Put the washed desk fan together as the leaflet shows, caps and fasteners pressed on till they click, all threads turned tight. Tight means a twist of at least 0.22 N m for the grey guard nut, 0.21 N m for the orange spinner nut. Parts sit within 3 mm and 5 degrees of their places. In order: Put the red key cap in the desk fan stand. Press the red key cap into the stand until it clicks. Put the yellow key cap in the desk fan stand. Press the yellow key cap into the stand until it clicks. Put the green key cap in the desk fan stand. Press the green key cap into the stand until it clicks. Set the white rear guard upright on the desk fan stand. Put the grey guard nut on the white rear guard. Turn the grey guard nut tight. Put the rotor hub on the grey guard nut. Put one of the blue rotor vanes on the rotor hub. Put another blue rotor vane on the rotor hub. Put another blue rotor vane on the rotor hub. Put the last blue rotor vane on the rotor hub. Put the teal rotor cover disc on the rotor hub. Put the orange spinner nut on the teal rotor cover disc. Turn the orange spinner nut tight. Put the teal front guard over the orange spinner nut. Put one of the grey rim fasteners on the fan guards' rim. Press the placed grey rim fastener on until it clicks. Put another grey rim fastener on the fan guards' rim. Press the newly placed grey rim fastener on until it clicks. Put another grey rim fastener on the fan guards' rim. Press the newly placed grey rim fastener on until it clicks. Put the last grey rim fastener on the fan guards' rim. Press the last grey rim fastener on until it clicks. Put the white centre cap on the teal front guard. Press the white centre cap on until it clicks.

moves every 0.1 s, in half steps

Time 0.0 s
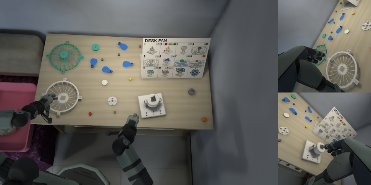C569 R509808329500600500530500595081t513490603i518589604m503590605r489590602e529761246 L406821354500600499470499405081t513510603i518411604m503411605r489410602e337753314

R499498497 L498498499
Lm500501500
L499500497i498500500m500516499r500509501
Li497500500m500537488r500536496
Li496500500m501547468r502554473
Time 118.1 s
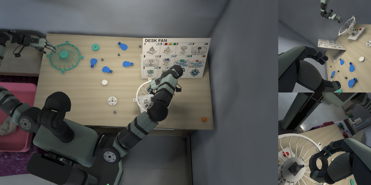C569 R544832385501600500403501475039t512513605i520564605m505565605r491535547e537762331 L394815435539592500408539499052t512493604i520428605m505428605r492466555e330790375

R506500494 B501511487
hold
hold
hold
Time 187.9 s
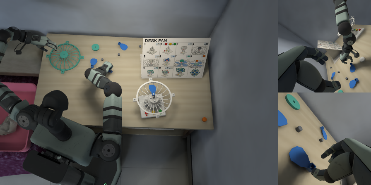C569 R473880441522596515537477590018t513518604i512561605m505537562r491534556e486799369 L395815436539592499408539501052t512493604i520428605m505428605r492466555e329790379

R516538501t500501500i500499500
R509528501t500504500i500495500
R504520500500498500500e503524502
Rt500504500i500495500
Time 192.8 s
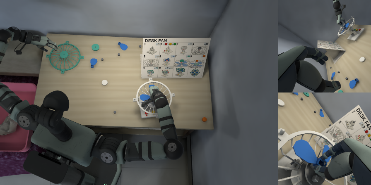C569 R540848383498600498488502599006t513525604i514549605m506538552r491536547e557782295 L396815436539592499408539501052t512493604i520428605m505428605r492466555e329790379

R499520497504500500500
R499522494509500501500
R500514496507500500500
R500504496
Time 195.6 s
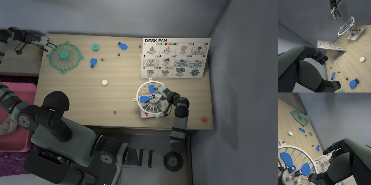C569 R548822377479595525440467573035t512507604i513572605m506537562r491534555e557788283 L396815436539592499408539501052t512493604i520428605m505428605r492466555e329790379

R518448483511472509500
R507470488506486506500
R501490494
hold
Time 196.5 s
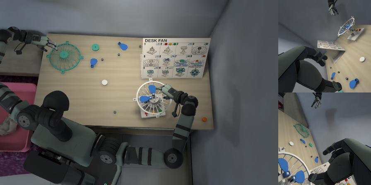C569 R550815375471592527432461563035t512507604i513572605m506537562r491534555e557785285 L396815436539592499408539501054t512498605i518422606m505440600r492466555e329790379

Lt500514499i494487498m500529467
Lt500511498m501517468
hold
hold
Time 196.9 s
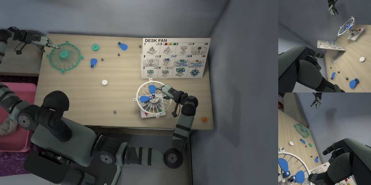C569 R550815375471592527432461563035t512507604i513572605m506537562r491534555e557785285 L396815436539592499408539501061t512510603i513411604m505463565r492466555e329790379

Lm500501497
B500500499
Lm500500499 B501498491
B504495476
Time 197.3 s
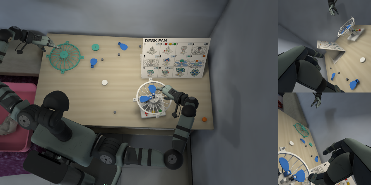C569 R552814373472592527433461564035t512507604i513572605m506537562r491534555e557785284 L398815437539592498408539502061t512511603i513411604m505464563r492466555e330790380

B506492460
B508489446
B509486436
B510485431
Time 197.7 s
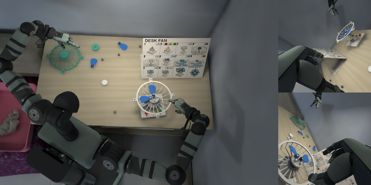C569 R569815354477592531445461574035t512507604i513572605m506537562r491534555e559785267 L428815442538592492410539517061t512511603i513411604m505463562r492466555e349790395

R500498496 B510485431
B510486436
B508488446
B506492460
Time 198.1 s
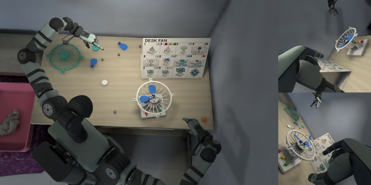C569 R583815329482592535459461582035t512507604i513572605m506537562r491534555e558785245 L460815441536592485414539533061t512511603i513411604m505463562r492466555e375790409

B503495476
B502498488
B503498486
B506497473
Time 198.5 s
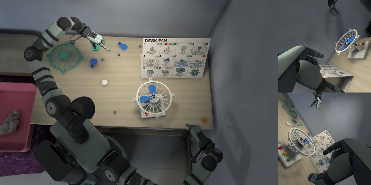C569 R585814322485592536463461584035t512507604i513572605m506537562r491534555e556785238 L468815440536592484416539538061t512511603i513411604m505463562r492466555e383790413

B510494456
B513492443
B514491434
B515490430
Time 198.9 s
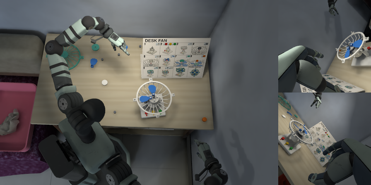C569 R593815303490592538476461589035t512507604i513572605m506537562r491534555e551785223 L494815436532592478422539549061t512511603i513411604m505463562r492466555e407789422

B515491432
B513492438
B511493449
B508495462
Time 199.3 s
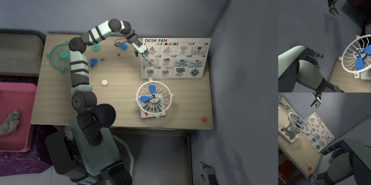C569 R598815275497592539494461592035t512507604i513572605m506537562r491534555e541785206 L527815425528592473433539564061t512511603i513411604m505463562r492466555e437790428

B505497479
hold
hold
hold
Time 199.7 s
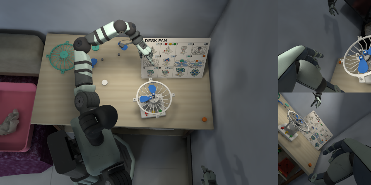C569 R598815271498592539496461592035t512507604i513572605m506537562r491534555e539785203 L530815423527592472435539565061t512511603i513411604m505463562r492466555e443790429

hold
hold
hold
hold
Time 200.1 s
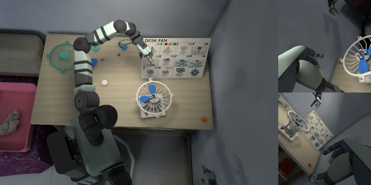C569 R598815271498592539496461592035t512507604i513572605m506537562r491534555e539785203 L531815423527592472435539565061t512511603i513411604m505463562r492466555e443790429

hold
L479488522503490502500t500493502i500501501
L462480547505480503500t500490501i500505501
L446490572509468505500t500487501i500508501
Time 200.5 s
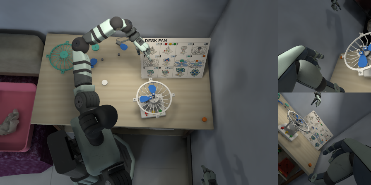C569 R598815271498592539496461592035t512507604i513572605m506537562r491534555e539785203 L526813430528593477428536559051t512503605i513416605m505463563r492466555e441789429

L440510590511460509500t500488500i500509501
L439526599512452515500t500489500i500508499
L442538598513448517500t500489500
L446546596512444519500t500489500i500502498
